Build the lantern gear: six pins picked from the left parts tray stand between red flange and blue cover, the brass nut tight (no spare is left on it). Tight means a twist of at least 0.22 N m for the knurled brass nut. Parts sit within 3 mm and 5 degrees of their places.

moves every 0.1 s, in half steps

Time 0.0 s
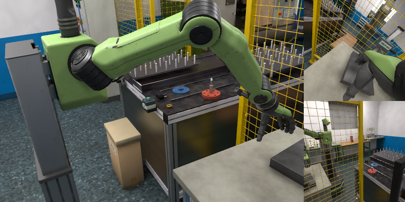C525 R594627443500600500589500546096t515488623i521606624m504606625r487607622e528526411

hold
R500496500
R500488500e500488500
R500474500e502474501
R499462502e502462501
R497452501e499456497
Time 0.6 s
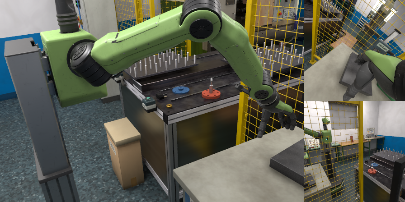C525 R594623443500600500589500546096t515488623i521606624m504606625r487607622e528521411

R497444501e497450493
R500442500e497450493
R500446500e498452496
R498452499e498454499
R497452501e499454497
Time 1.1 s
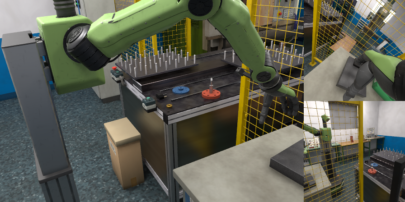C525 R594609443500600501589499546096t515488623i521606624m504606625r487607622e527508410

R497452501e500454500
R500454500e500454500
R498452499e500454500
R500452500e498454499
R499452502e500454500
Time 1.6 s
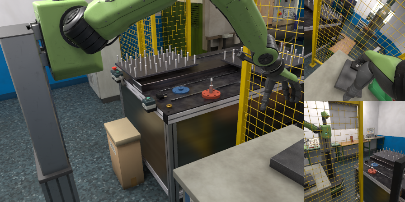C525 R594596443500600501589499546096t515488623i521606624m504606625r487607622e527496410

R497452501e500454500
R497450501e498454499
R500452500e500454500
R500462500e504458505
R500474500e504468505
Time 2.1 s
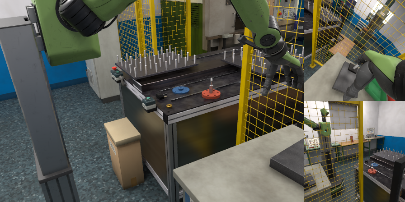C525 R594585443500600501589499546096t515488623i521606624m504606625r487607622e527484411

Re502484504
R500496500
hold
hold
hold
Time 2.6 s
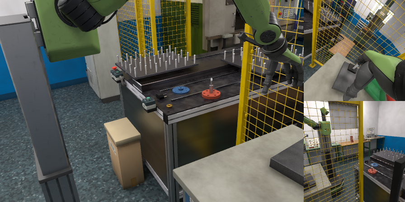C525 R594583443500600500589500546096t515488623i521606624m504606625r487607622e528482411

hold
hold
Ri501500500r500487501
Ri502500500m501500500r500460494
Ri502500500m502500500r502440468
Rm502500500r503451451
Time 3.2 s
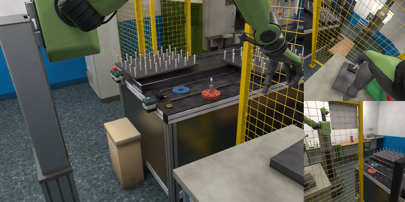C525 R594583443500600500589500546096t515488623i523605624m505606625r488551602e528482411

Rr503477454
hold
hold
R489508498t500501501i500497501m500498500
R478520493500502500500t500510501i500487501m500490500
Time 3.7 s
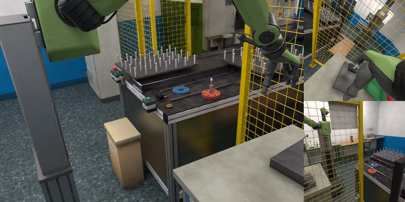C525 R593584443500600500589500546096t515488623i523603625m506605625r490540567e527482410

R461536487503506499500t500514501i500486501m500488500
R445550481503508499500t500514501i501489500m500488500
R427566477503516499500t500508501i501490500m500488500
R418574473503524499500i500490500m500488500
R413576472502530501500t500502498i500496500m500495500
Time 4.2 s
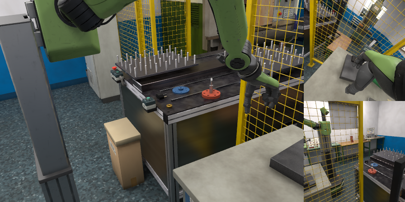C525 R576600437501600503595498532065t515504625i524583626m506585625r490540567e526488401

R416572475500534500500t500508499i500497500m500495500
R418566473497536501500t500503500i500497500r500501499
R415558469497532501500t501516499i499489499m500489498r500500498
R424542467494518501500t500503500i500499500m500498500r500500499
R434526467492506505500t501518498i499494499m500493499r500500498
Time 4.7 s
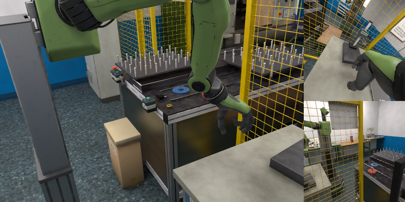C525 R555613429501600500600499509046t516516624i523577625m506578625r490540565e527499397

R452516474493498503500t499496500i500505500m500505501r500500501
R470510483495498504500
R487506494
hold
hold
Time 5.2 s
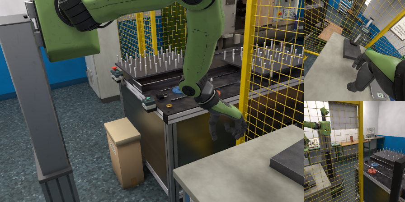C525 R550615426499600497600501510053t515513624i523581625m506581625r490540566e524502391

hold
hold
B501500504
B501500512
B502500523
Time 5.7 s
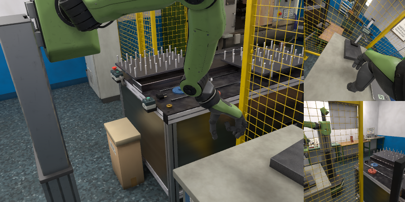C525 R551615428499600498599501512053t515513624i523581625m506581625r490540566e525502392

R502500504 B504500532
B505500541
B506500549
R501500503 B506500556
B507500562
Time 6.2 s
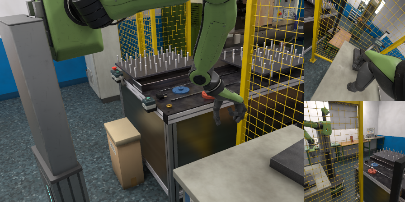C525 R558615453500600497596501528053t515513624i523581625m506581625r490540566e537502411

B508501569
B509501575
R500500504 B509501578
B510501580
R499498502500498500500 B510501583
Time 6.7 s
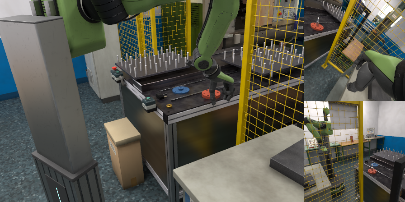C525 R561616491500600497586501551053t515513624i523581625m506581625r490540566e552501449

B510501585
B510501586
B510501585
B510501582
B509501579
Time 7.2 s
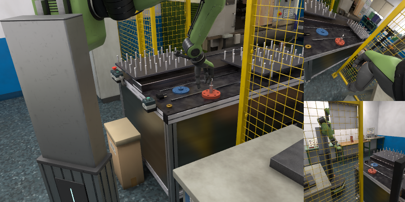C525 R549615540501600498564501577053t515513624i523581625m506581625r490540566e555501493

B509501575
B508501571
B508501565
B507501558
B506500551
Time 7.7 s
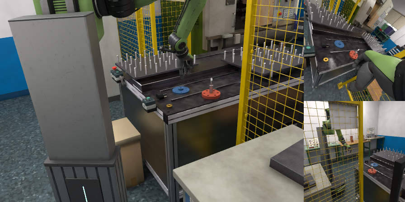C525 R531615572502600498544501590053t515513624i523581625m506581625r490540566e548501529

R501500498 B505500543
B504500535
R500498496 B503500526
B501500516
R502500497500502500500 B501500508
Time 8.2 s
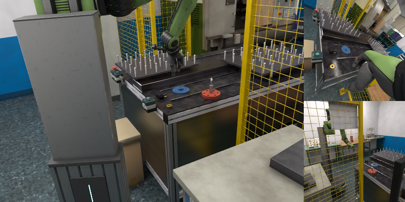C525 R522615583502600498534501594053t515513624i523581625m506581625r490540566e542502543

B505500502
B514500499
B526500497
B537500496
B547500495
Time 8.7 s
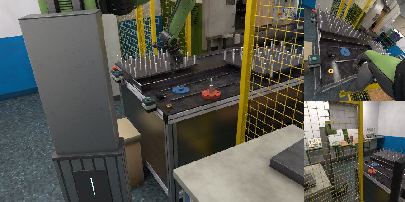C525 R522615594502600498535501594053t515513624i523581625m506581625r490540566e542502553

B555500494
B562500494
B566500494
B569499494
B569499494
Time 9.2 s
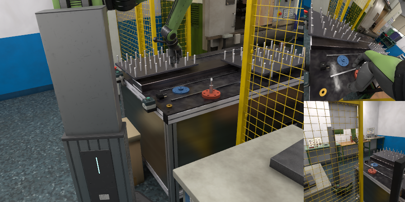C525 R524615625502600498537501593053t515513624i523581625m506581625r490540566e543502583

B568500495
B565500497
B560500495
B552500495
B544500497
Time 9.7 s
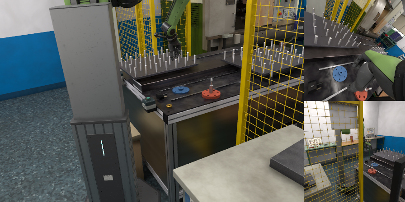C525 R526616656502600498539501592053t515513624i523581625m506581625r490540566e544502614

B534500498
R499496494 B523500498
B511500499
hold
hold
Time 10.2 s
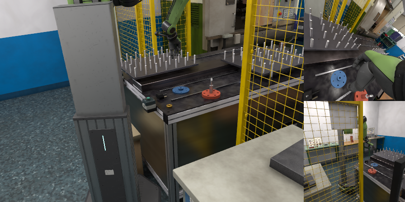C525 R526616663502600498539501592053t515513624i523581625m506581625r490540566e544502623

hold
hold
hold
R501500503500500500500 B500500500
R504498500
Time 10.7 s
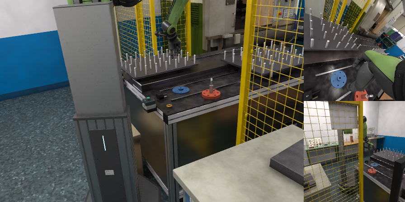C525 R526615663502600498539501592053t515513624i523581625m506581625r490540566e544502623

R516494505504502498500
R530488512508506495500
R546484520512508493500
R560480525513510492500
R575476524514514490500
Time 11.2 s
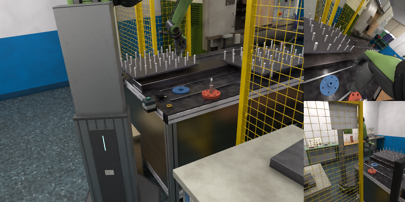C525 R538612668507600506545491589053t515513624i523581625m506581625r490540566e548503616

R587474520518516488500
R595472516518520488500
R602474509518522488500
R608478499516524486500
R609486487515526488500
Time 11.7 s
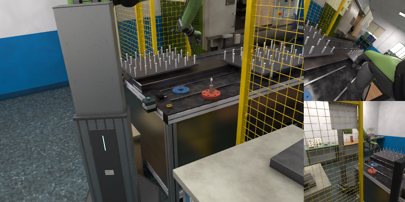C525 R565606671521596518559473576053t515513624i523581625m506582625r490540566e554510597

R603496476514528490500
R597508468510530492500
R587522461506530494500
R572536459504528498500
R554550457502528501500
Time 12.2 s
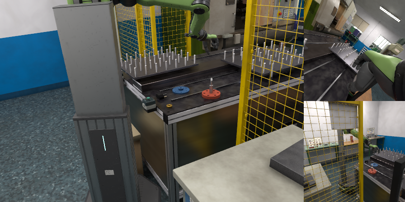C525 R588612661529594518575466557053t515513624i523581625m506582625r490540566e554530578

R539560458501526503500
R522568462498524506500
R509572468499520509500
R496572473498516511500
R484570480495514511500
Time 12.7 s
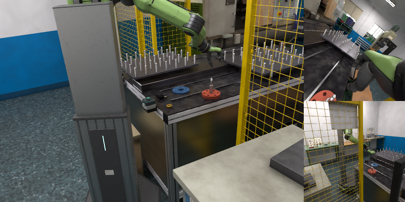C525 R591631651525596511586473543053t515513624i523581625m506582625r490540566e544554571

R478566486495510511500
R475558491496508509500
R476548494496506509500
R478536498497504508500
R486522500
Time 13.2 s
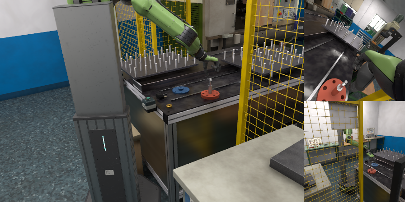C525 R584644650517598507591482538053t515513624i523581625m506582625r490540566e536567572

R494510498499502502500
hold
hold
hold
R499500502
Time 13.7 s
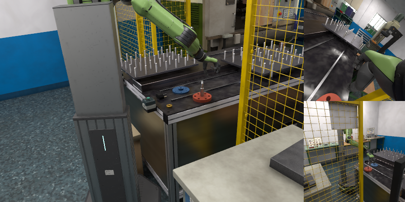C525 R584645649517598506591482537053t515513624i523581625m506582625r490540566e535568573

hold
hold
hold
R498474499500502496500t500510500i500492500m500492500
R494446501503502492500t500513500i500488500m500488500
R478424508504496491500t500512500i500488500m500488500
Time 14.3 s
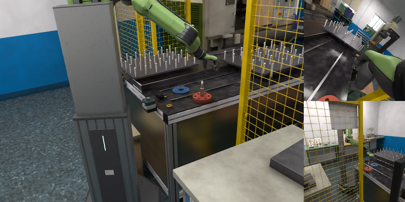C525 R584641650518598506591481537044t515517624i523576625m506577625r490540566e538564571

R453420517504488493500t501504499i500498499m500498499
R423434531502486497500t502517495i499492498m500492497r500501498
R398460544496488502500t500501500i500499500m500498500r499500500
R381482552493484507500t501513497i500492499m500491498r500500499
R375494557493476510500t499494502i501501501m500500501r500500501
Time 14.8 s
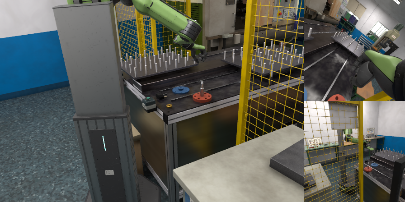C525 R563625658520598509586479547018t516532623i523565624m506565624r490540565e539562570

R373500556493466510500t500506499i500497500m500497500r500500499
R372502555493460510500t499492502i500503501m500503502r500500501
R372502555495458508500
R370502557496458507500
R370502557494458506500
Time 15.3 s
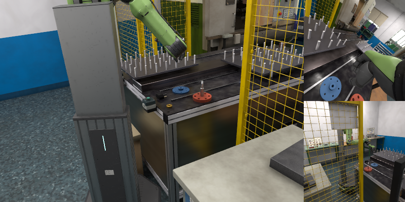C525 R530625673509599508566488574023t515528624i523566625m506566625r490540566e521582577

R369502556494456506500
R369500556495456504500
R370502557495456504500
R369502556493456503500
R369502556493456503500
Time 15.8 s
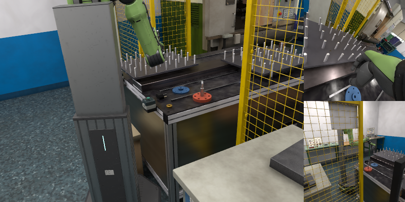C525 R497625687504600504533495594024t515527624i523566625m506566625r490540566e493595590

R369500556493456503500
R370500557495456504500
R374500554496458502500
R384500547496460502500
R411500535499470502500
